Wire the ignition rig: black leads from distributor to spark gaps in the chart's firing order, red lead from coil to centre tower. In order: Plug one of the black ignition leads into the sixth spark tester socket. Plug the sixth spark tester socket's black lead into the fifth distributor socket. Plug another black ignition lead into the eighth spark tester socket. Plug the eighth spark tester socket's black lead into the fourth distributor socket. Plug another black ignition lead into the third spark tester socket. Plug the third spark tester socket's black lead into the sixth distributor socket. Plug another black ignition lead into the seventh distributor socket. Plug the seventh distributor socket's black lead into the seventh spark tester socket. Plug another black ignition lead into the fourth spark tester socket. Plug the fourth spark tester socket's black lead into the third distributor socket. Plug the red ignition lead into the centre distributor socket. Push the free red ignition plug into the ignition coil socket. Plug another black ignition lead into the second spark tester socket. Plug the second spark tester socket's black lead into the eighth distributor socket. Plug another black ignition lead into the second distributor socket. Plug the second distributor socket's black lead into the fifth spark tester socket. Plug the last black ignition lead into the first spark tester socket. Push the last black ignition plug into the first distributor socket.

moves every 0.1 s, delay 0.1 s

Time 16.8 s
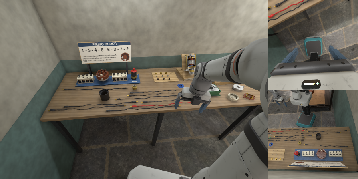C543 R567625343500600500598500480110e546518266

hold
B500500503
B500500509
B500500520
B500500533
R499500500 B500500546
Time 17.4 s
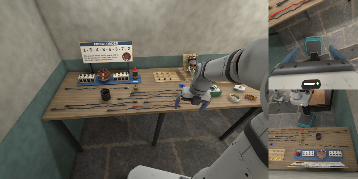C543 R567625344500600500598500480110e546518267

B500501558
R499500500 B501501569
B501501579
B500501589
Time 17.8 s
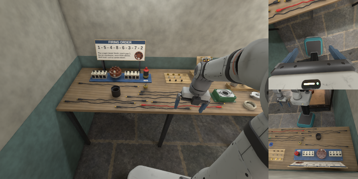C543 R567625344500600500598500480110e547518266

R499500500 B500502597
B500503603
B501504609
R500500500500499500500 B502504613
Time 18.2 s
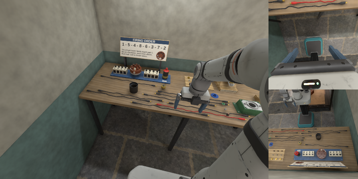C543 R567625344500600500598500480110e547518266

R500500500 B501504615
B502506616
B501506614
B500506610
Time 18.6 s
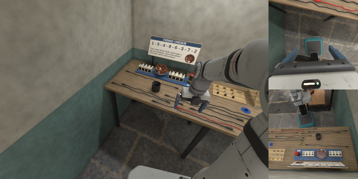C543 R567625343500600500598500481110e547518266

B500509607
B502511599
B499508590
B499509584
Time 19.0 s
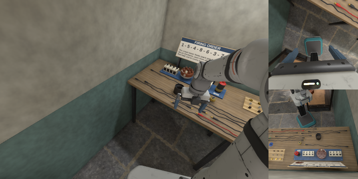C543 R567625343500600500598500481110e547518266

B502513570
B502513559
R502500500500501500500 B501511550
B503513540
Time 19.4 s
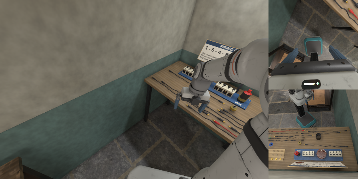C543 R567625344500600500598500480110e545518268

B503513526
hold
R504499497 B505513508
B510513504
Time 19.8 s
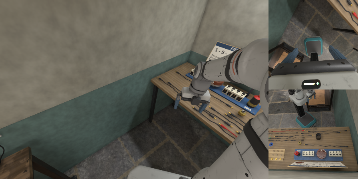C543 R567625344500600500598500480110e546518267

B516512497
B522512489
B528511485
B533510483
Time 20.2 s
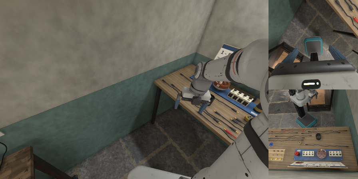C543 R567625344500600500598500480110e546518266

B538510482
B542509481
B546508481
B549508481
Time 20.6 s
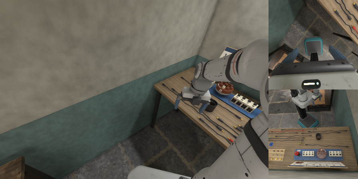C543 R567625344500600500598500480110e546518267

B552507481
B554506481
B555505481
B555504480
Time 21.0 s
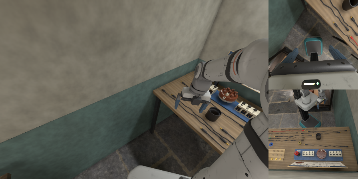C543 R567625344500600500598500480110e546518266

B554504480
B553503480
B551502480
B548501480
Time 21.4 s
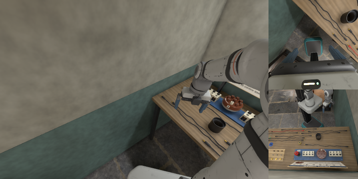C543 R567625343500600500598500480110e546518266

B544501480
B540500480
B536500480
B530499480
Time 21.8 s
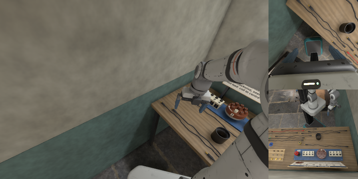C543 R567625343500600500598500480110e546518266

B524499479
B518499481
B511498484
B504498486
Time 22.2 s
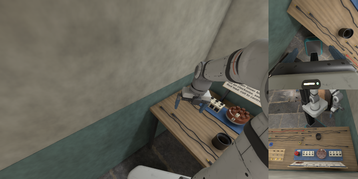C543 R567625343500600500598500480110e546518266

B501497483
B500497475
B500497462
R501500500 B500497446
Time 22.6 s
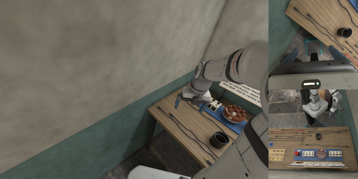C543 R567625344500600500598500480110e546518266

B500497431
B499497419
R501500500 B499496408
B500495399
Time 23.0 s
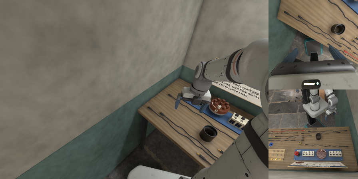C543 R567625343500600500598500480110e546518266

B501495394
B500496393
R499500499500501500500 B500495394
R500500499 B501492403
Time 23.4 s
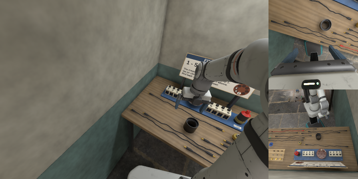C543 R568624344500600500598500480110e546518267

B499494414
B497494424
R497499499 B498490443
B497490455
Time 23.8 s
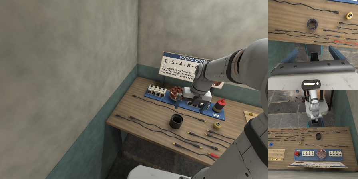C543 R568625343499600500598501479110e546518266

R499500500500499500500 B497490468
hold
hold
R500500501
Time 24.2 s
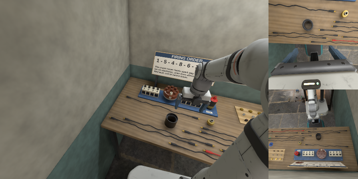C543 R567625343499600500598501480110e546518266

hold
hold
hold
hold
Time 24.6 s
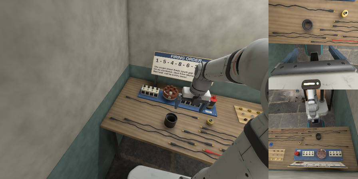C543 R567625343499600500598501480110e546518266

hold
B500500500
R500502500
R500507501e500507500
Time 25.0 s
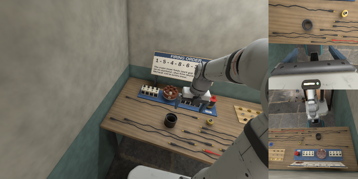C543 R567625343500600500598501480110e546518266

R500513500e500515499
R500518499e500520499
R500523500e500521501
R500526500e501521503
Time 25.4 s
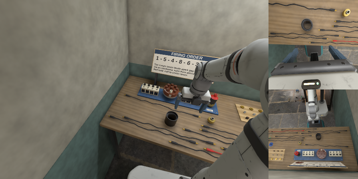C543 R567625343499600500598501480110e546517267

R500523500e500521502
R500522500e500521501
R500521500e500521500
R500519500e500521499
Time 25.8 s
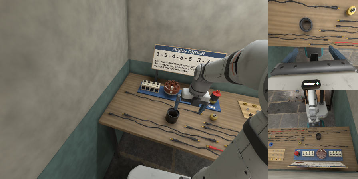C543 R567627343500600500598500480110e547518267

R500519500e500521499
R500520500e500521500
R500521500e500521500
R500520500e500521500
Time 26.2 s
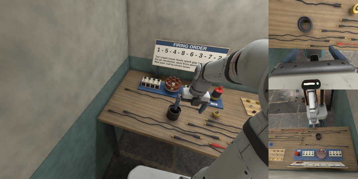C543 R567626343499600500598501480110e546518267

R500521500e500521500
R500521500e500521500
R500521500e500521500
R500521500e500521500
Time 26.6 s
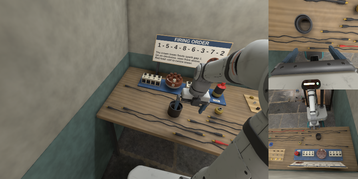C543 R567626343499600500598500480110e547517267

R500520500e500521500
R500517500e499520498
R500511500e499518496
R500505500e499510497
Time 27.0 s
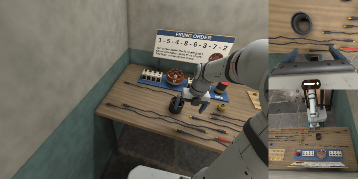C543 R567625343499600500598500480110e546518266

hold
hold
hold
hold
R506504497496494498460
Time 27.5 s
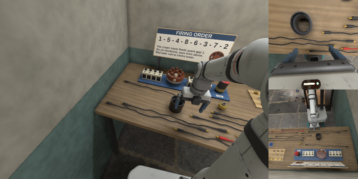C543 R567624343500600500598500480110e546518266

R512506495492488496460
R514507495491485495460
R514507494491485494460
R515507494491485494460
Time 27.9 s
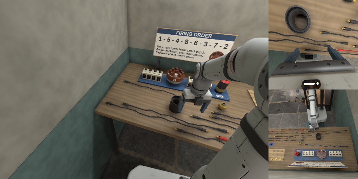C543 R572627341506599490600493498092e548519272

R515508494491485495460
R515507494491485495460
R516507494491486495460
R516507495491486494464
